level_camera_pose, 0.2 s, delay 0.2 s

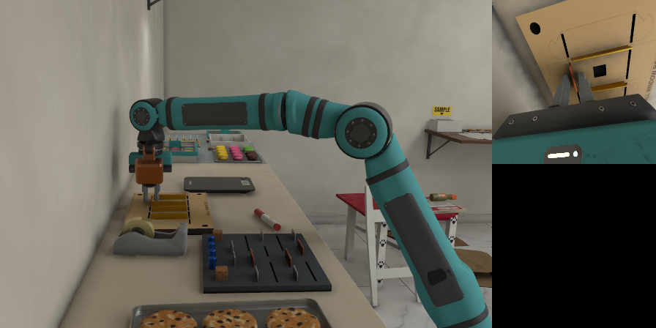R -246 371 1302, 0 100 0, 99 0 14, 18. Base. Camera 404, 1 20 98, 100 -3 0
R438593576500600500599500514018 B500500500

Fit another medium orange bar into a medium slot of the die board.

R438590575500600500599500514018
